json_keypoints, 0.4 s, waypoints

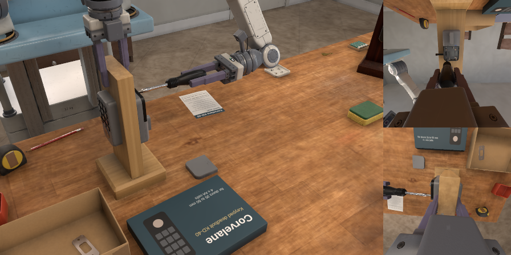R 708 10 285, 0 0 -100, 1 -100 0, 35. L 691 205 219, 0 -100 0, 100 0 -8, 33. Camera 1365 -194 649, -69 41 -60, 52 86 -1
{"right": {"points": [708.4, 10.0, 404.6, 708.0, 37.5, 284.6, 708.6, -17.7, 284.6]}, "left": {"points": [691.7, 325.0, 218.5, 717.7, 204.9, 216.5, 665.0, 205.1, 220.6]}}

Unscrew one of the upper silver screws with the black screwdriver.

{"right": {"points": [708.4, 12.1, 398.5, 708.1, 34.6, 278.5, 708.2, -10.4, 278.5]}, "left": {"points": [695.1, 325.2, 221.0, 704.9, 205.3, 240.2, 685.2, 205.2, 202.2]}}
